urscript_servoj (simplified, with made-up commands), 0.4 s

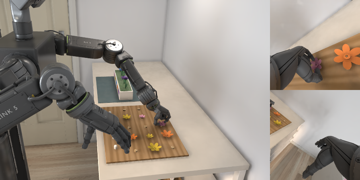R joints -63 71 90 126 87 -81 17, 360 -441 286, 0 0 -100, 100 0 0, 81, tips 13 -10 103, 18 89 104, 3 90 105, -11 90 102, -24 88 86. L joints 85 10 -116 72 53 -69 107, 616 59 16, 0 1 -100, -88 -47 0, 16, tips 14 -18 91, 14 -58 91, 5 -37 58, -8 -33 52, -18 -33 47. Torso joints 727. Base. Camera 376 -924 661, 9 90 -42, 100 -8 4
right: servoj([-1.1002, 1.2413, 1.5784, 2.2006, 1.5233, -1.4095, 0.3043])
right: rq_move(0)
right: set_thumb([0.013, -0.010, 0.103])
right: set_index([0.018, 0.089, 0.104])
right: set_middle([0.003, 0.090, 0.105])
right: set_ring([-0.011, 0.090, 0.102])
right: set_little([-0.024, 0.088, 0.086])
left: servoj([1.4851, 0.1814, -2.0311, 1.2575, 0.9336, -1.1982, 1.8722])
left: rq_move(204)
left: set_thumb([0.014, -0.018, 0.091])
left: set_index([0.014, -0.058, 0.091])
left: set_middle([0.005, -0.037, 0.058])
left: set_ring([-0.008, -0.033, 0.052])
left: set_little([-0.018, -0.033, 0.047])
set_torso([0.727])
set_base([0.000, 0.000, 0.0000])

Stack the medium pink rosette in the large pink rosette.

right: servoj([-1.0981, 1.2439, 1.5828, 2.1997, 1.5260, -1.4151, 0.3056])
left: servoj([1.5731, 0.2818, -2.0292, 1.4112, 0.9586, -1.2366, 1.8763])
left: rq_move(252)
left: set_thumb([0.014, -0.021, 0.090])
left: set_index([0.015, -0.053, 0.090])
left: set_middle([0.005, -0.037, 0.056])
left: set_ring([-0.008, -0.034, 0.050])
left: set_little([-0.018, -0.034, 0.045])
set_torso([0.725])
set_base([0.000, 0.000, -0.0001])
